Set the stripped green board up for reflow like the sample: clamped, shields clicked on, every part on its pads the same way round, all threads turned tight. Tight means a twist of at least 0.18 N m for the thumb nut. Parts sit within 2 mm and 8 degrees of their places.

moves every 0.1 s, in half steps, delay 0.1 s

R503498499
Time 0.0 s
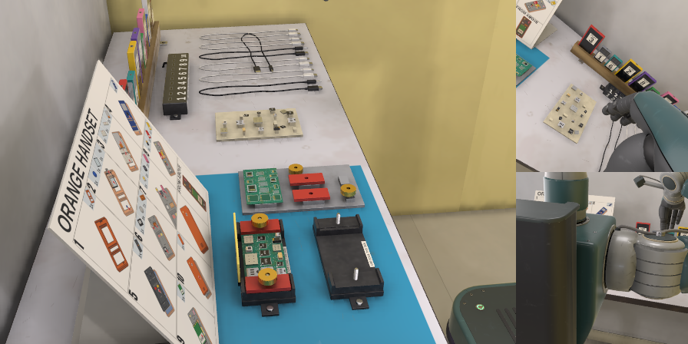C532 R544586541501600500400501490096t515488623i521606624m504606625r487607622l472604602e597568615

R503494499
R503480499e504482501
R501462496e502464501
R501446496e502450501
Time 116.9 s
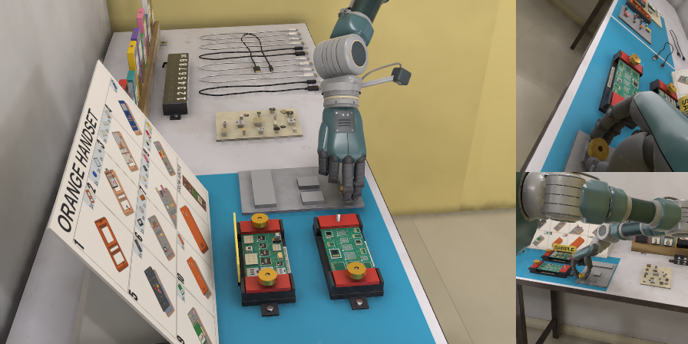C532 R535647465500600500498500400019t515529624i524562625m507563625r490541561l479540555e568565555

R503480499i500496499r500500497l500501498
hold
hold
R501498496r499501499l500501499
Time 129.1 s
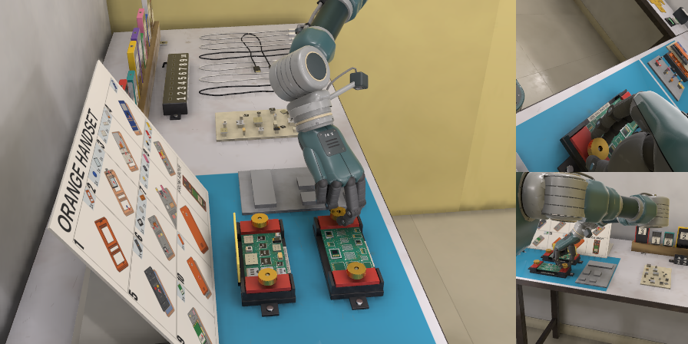C532 R529643444500600501540501408018t516531624i523562625m507564625r491541558l479541552e550568533

R501500496500570500500
R501500496500562500500t501508498i500497499m499495498r500502499e505476515
R501500496500562500500
R503500497498566499500
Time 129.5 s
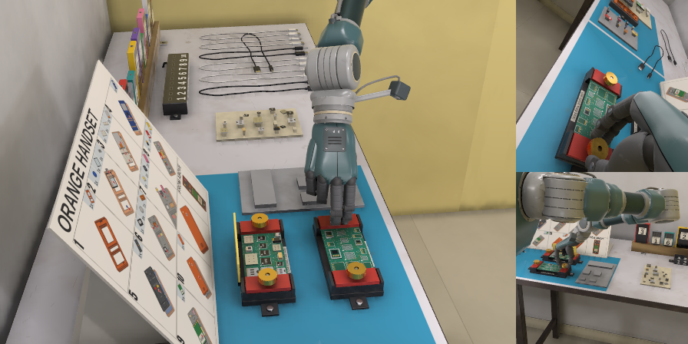C532 R529643443500600501489501401018t516530624i523562625m506564625r490542556l478542551e552562538

R503500497498570499500
R501500496500572500500t501511497i499497499
R499500497502586501500t501512497i499496499m500494498
R499500497502604501500t501513496i499495498
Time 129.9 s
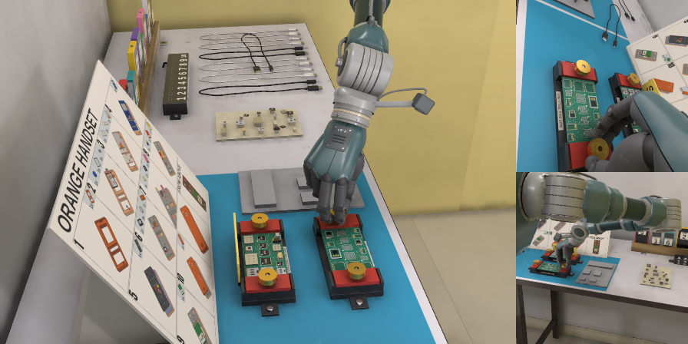C532 R529643443501600500445500416018t516530624i523562625m506564625r490543556l478542551e556570541

R499500497499618502500e500582446
R499500497499624502500t501513496m500493497
R498500499500628500500e485576402
R498500499501628498500
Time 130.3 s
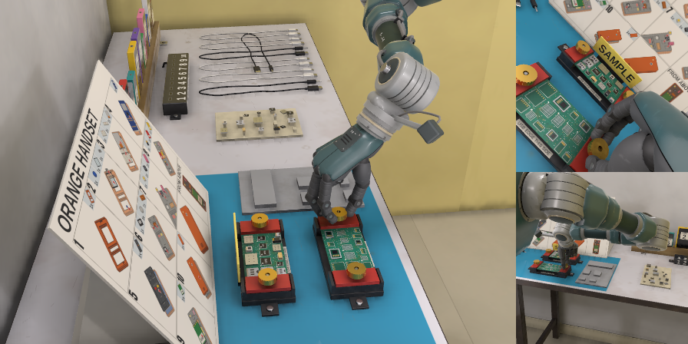C532 R529643443500600499403500477017t516530624i523562624m506564625r490543556l478542551e557586532

R500498500502602501500
R502498501504556501500
hold
Rt502512497i500496500m500494499
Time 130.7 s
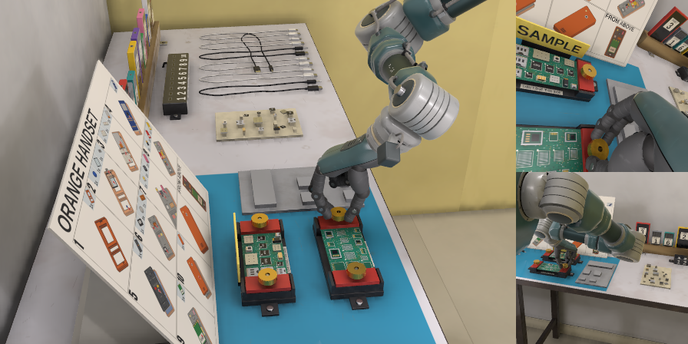C532 R528643443499600499410500543017t516530624i523561624m506563624r490543556l478542551e557597515

Rt501513496i500496499m500494498
Rt501511497m500495498
R501500498501498498500t500504499i499499499m500498499
Rt499500500i499501500m500501500
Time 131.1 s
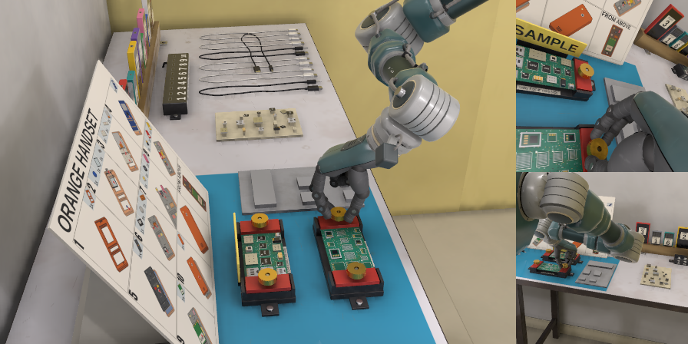C532 R528643443499600500410500544018t517530624i524561625m506563625r490543556l478542551e556598515

R501500498500496500500t500499500i499502500m500501500
R503500499500488500500t500498500i500502500m500502500
R503500499500448500500t500498500i500503500m500503500e496466548
R501500498502406501500t500496500i500504500m500504500
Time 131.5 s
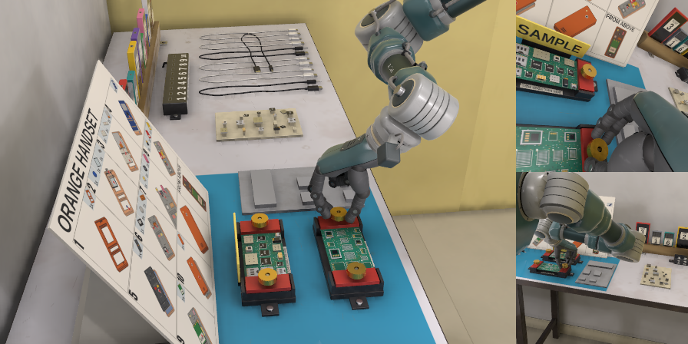C532 R528643443500600500408500538022t517527624i523564625m506565625r490543556l478542551e556597516

R503498499502380501500r500499501l500499501e505424605
R504498500500374500500t499497500
R507498499500374500500t499499500i500502500m500501500r500499504l500500502e513414587
R507500499500378500500m500501500l500499503
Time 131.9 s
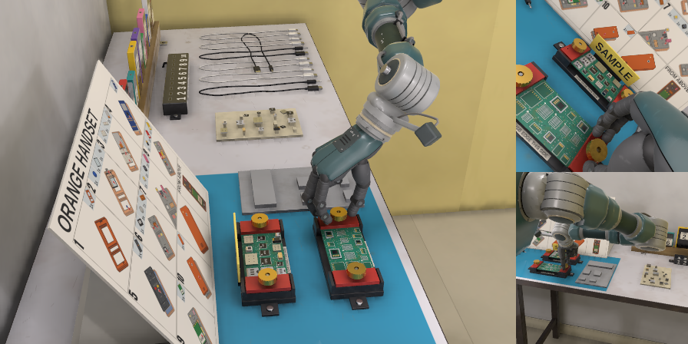C532 R528643443500600501408500460030t516524624i523567625m506569625r490542557l478541552e557584533

R505498498498394499500t499500500i501502501m500501500r500499503
R503498499498414499500m500501500r500497504l501498504
R503496497498426499500r500498504e470420494
R503498499498432499500i500501500l501499503
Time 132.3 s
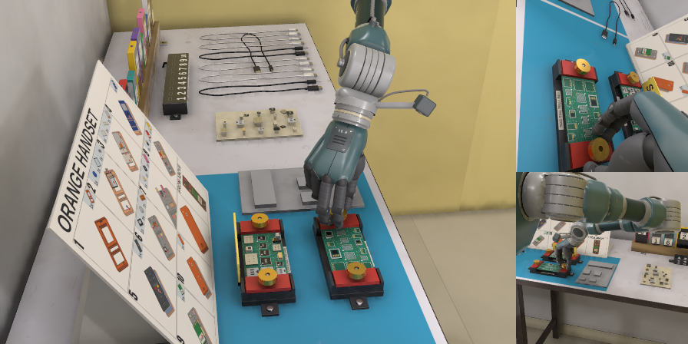C532 R529643443500600501455501411032t515523624i524570626m506570625r490540562l478539556e556569541

R498498499499436502500r500500502
R500500500499442502500l500500502
R500498500500442500500r500501501e493510486
R503498499500440500500r500501501e503546493
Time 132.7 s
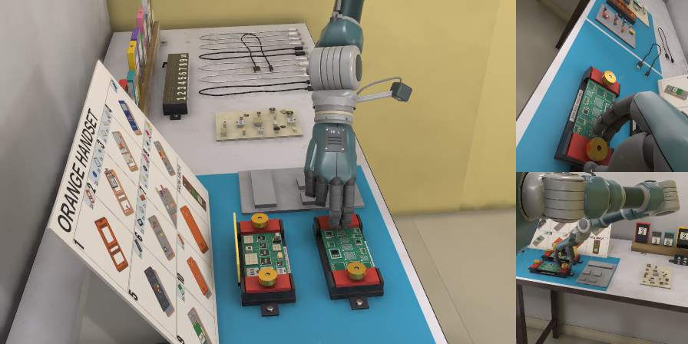C532 R529643443499600500496500400032t515523624i524570626m506570625r490539565l479539559e550557537

R504500500500424500500r500501501e503570482
R504500500500404500500
R503498499500388500500
R501498498502380501500
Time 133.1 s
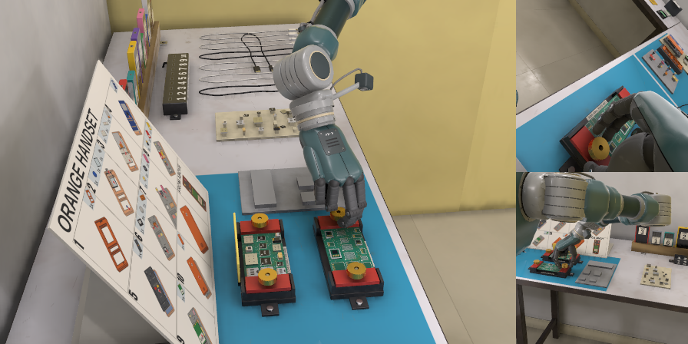C532 R529643444500600500550500414032t515523624i524570626m506570625r490540566l479539559e549567533

R501500498502374501500e455502396
R500500500502372501500t500501500i500499500
R500498500501372503500t500507500i500493500m500494500e464488391
R500500500501374503500t500512500i500488500m500489500
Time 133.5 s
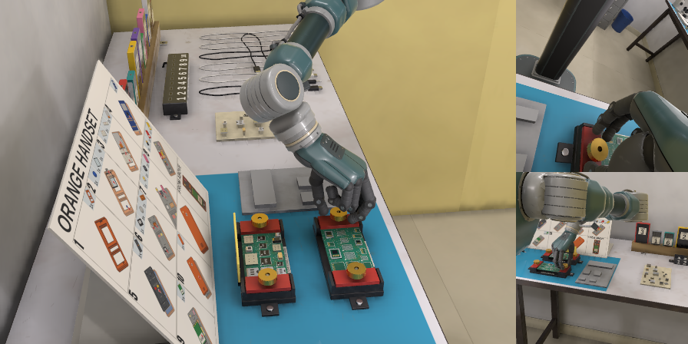C532 R528643444501600499598499482031t515524624i524570626m506570625r490540566l479539559e541569514

R498498499503404503500t500504500i500498500m500499500
R500500500504452501500t500507498i499498499m500499499r500500498l500500499
Rt500512496i499497498m500497498r500500497l501500497
R502500501502502501500t500511496i499496498
